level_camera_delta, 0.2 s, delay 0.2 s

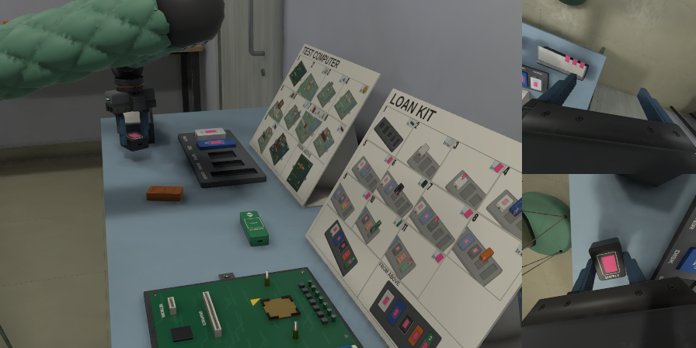R -313 409 1297, 0 100 1, 78 -1 63, 47. L -530 108 1684, 0 100 0, -41 0 91, 110. Camera 466, 0 36 93, 100 0 0

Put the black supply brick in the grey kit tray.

R552463499500563500490 L500500500500500500500
